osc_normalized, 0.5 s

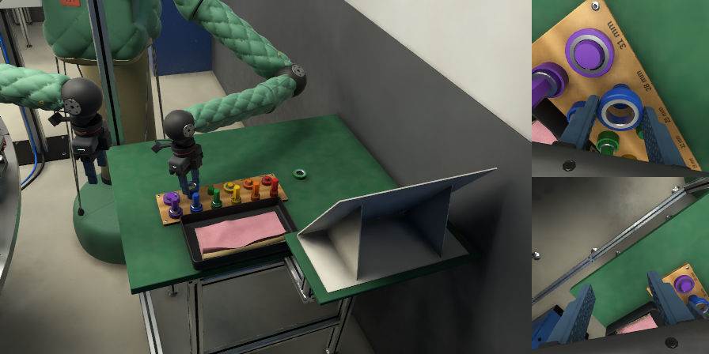R 776 136 1012, 0 0 -100, -99 12 0, 59. L 633 354 838, 7 12 -99, -88 48 0, 47. Base. Camera 1693 438 1771, -76 10 -64, 7 99 7

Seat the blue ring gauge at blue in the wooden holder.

[0.000, 0.000, 0.000, 0.000, 0.000, 0.000, -0.08, 0.001, 0.001, -0.056, 0.000, 0.000, 0.000, 0.32, 0.000, 0.000, 0.000]
